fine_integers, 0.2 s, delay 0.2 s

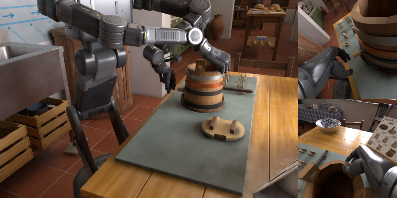R 484 299 984, -18 48 -86, 90 43 4, 1, tips 16 34 123, 16 56 124, 7 43 71, -10 40 64, -21 39 57. L 281 190 867, 13 6 -99, 45 -89 0, 31, tips 15 -24 125, 24 -70 126, 6 -69 126, -10 -40 66, -21 -40 59. Base. Camera 1081 -592 1315, -71 57 -41, 64 77 -2
48442,29901,98351,-14208,-22704,-4413,115,1574,3366,12347,1630,5626,12435,660,4335,7131,-1013,4036,6382,-2137,3919,5726,28117,18993,86696,-30194,-7220,-2131,3053,1482,-2393,12456,2411,-6956,12562,627,-6935,12565,-993,-4005,6598,-2115,-3957,5933,0,0,0

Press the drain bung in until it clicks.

48446,29864,98407,-14185,-22711,-4395,0,1874,6466,10847,2230,2626,10835,664,4345,6662,-1003,4030,5928,-2091,3920,5452,28479,19465,86686,-30401,-6509,-2119,2987,1503,-2382,12452,2439,-6926,12555,630,-6924,12565,-1000,-4002,6543,-2086,-3961,5938,2,-1,0
